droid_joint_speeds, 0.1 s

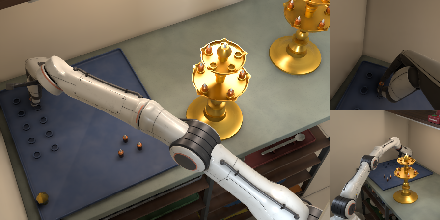R joints -23 57 36 -35 56 42, 900 331 32, 14 26 -95, 94 -34 5, 5, tips 21 42 176, 24 75 177, 9 62 98, -14 58 87, -31 57 78. Torso joints 283. Base. Camera -40 506 1182, 46 -34 -82, -60 -80 -1

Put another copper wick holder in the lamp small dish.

[0.00, -0.13, -0.05, -0.01, 0.19, -0.14, 1.00, 0.000, 0.000, 0.000, 0.000, 0.000, 0.000, 0.000, 0.000, 0.000, 0.000, 0.000, 0.000, 0.000, 0.000, 0.000, 0.000, 0.000, 0.000, 0.00]
